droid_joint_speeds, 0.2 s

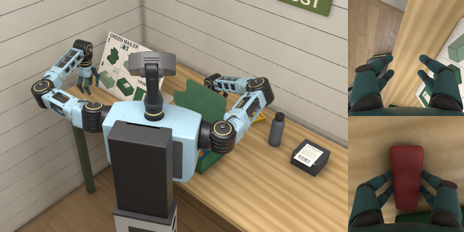R joints 100 29 -120 85 -78 66 4, 519 -142 19, 0 0 -100, -67 -74 0, 51, tips 19 -33 130, 19 35 131, -19 35 131, -19 -33 131. L joints 78 73 -69 87 -94 99 4, 479 450 141, 0 0 -100, 99 -16 0, 52, tips 18 34 131, 19 -34 131, -19 -34 131, -19 34 131. Torso joints 642. Base. Camera -954 -308 1290, 74 18 -65, 23 -97 0

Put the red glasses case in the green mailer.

[0.09, 0.04, 0.04, 0.05, 0.04, 0.09, 0.00, 0.67, 0.000, 0.000, 0.000, 0.000, 0.000, 0.000, 0.000, 0.000, 0.000, 0.000, 0.000, 0.000, 0.00, 0.00, 0.00, 0.00, 0.00, 0.00, 0.00, 0.53, 0.000, 0.000, 0.000, 0.000, 0.000, 0.000, 0.000, 0.000, 0.000, 0.000, 0.000, 0.000, 0.000, 0.000, 0.000, 0.00]
